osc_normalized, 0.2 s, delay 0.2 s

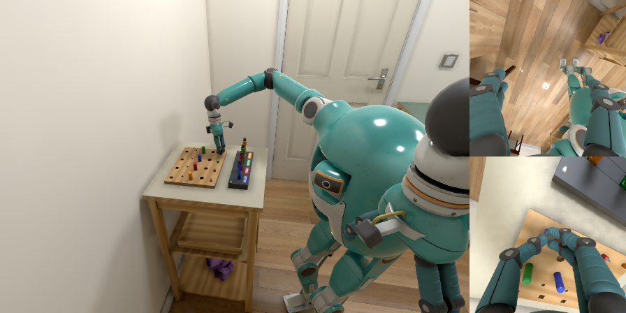R 380 -495 893, -7 9 -99, -10 99 9, 0, tips 0 -8 146, 12 8 147, -12 7 146. L 318 371 1203, 0 0 -100, 0 -100 0, 126, tips 0 75 145, 12 -74 147, -12 -74 147. Base. Camera 562 499 1525, -21 -81 -55, -97 26 -1

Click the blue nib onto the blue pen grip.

[0.000, 0.000, 0.000, 0.000, 0.000, 0.000, 1.00, 0.000, 0.000, 0.000, 0.000, 0.000, 0.000, 0.000, 0.000, 0.000, 0.000, 0.000, 0.000, 0.000, 0.000, 0.000, -1.00, 0.000, 0.000, 0.000, 0.000, 0.000, 0.000, 0.000, 0.000, 0.000, 0.000, 0.000, 0.000]
